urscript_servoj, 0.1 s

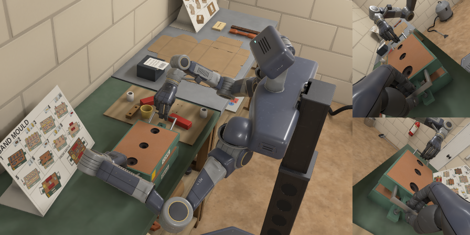R joints 34 59 -54 94 90 -87 -42, 453 -42 992, 2 18 -98, -1 98 18, 0, tips 15 44 122, 24 54 125, 6 52 124, -10 43 56, -22 42 51. L joints 71 77 -68 71 118 -103 -83, 441 352 995, 3 -16 -99, 1 99 -16, 0, tips 16 -40 124, 21 -55 125, 4 -54 126, -12 -58 121, -28 -54 109. Torso joints 550. Base. Camera -123 1276 2109, 29 -73 -61, -91 -42 7
servoj([0.5890, 1.0331, -0.9453, 1.6422, 1.5631, -1.5269, -0.7327]) # right
rq_move(255) # right
set_thumb([0.015, 0.044, 0.122]) # right
set_index([0.024, 0.054, 0.125]) # right
set_middle([0.006, 0.052, 0.124]) # right
set_ring([-0.010, 0.043, 0.056]) # right
set_little([-0.022, 0.042, 0.051]) # right
servoj([1.2352, 1.3494, -1.1913, 1.2470, 2.0593, -1.7969, -1.4479]) # left
rq_move(255) # left
set_thumb([0.016, -0.040, 0.124]) # left
set_index([0.021, -0.055, 0.125]) # left
set_middle([0.004, -0.054, 0.126]) # left
set_ring([-0.012, -0.058, 0.121]) # left
set_little([-0.028, -0.054, 0.109]) # left
set_torso([0.550])
set_base([0.000, 0.000, 0.0000])

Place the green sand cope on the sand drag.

servoj([0.5962, 1.0249, -0.9478, 1.6521, 1.5602, -1.5268, -0.7357]) # right
set_thumb([0.019, 0.079, 0.101]) # right
set_index([0.018, 0.031, 0.113]) # right
set_middle([0.005, 0.035, 0.113]) # right
set_ring([-0.010, 0.043, 0.055]) # right
set_little([-0.021, 0.042, 0.051]) # right
servoj([1.2415, 1.3447, -1.1903, 1.2550, 2.0554, -1.7923, -1.4411]) # left
set_thumb([0.021, -0.080, 0.099]) # left
set_index([0.019, -0.031, 0.113]) # left
set_middle([0.005, -0.044, 0.120]) # left
set_ring([-0.012, -0.053, 0.119]) # left
set_little([-0.025, -0.050, 0.108]) # left
set_torso([0.551])
set_base([0.000, 0.000, -0.0003])
